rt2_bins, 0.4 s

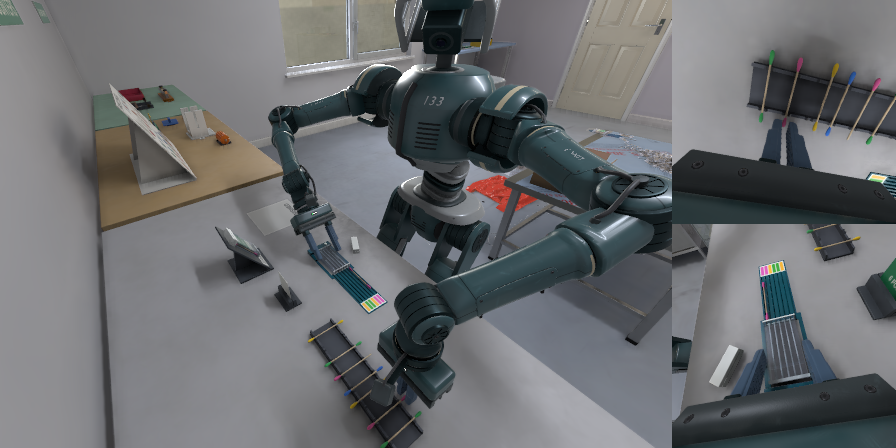R 406 11 27, -1 69 -72, 100 1 0, 51. L 497 398 28, 0 0 -100, 0 -100 0, 9. Base. Camera 718 544 558, -44 -68 -58, -83 56 -4

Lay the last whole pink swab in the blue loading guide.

0 128 128 128 128 128 128 156 128 128 126 127 129 128 242 128 128 128
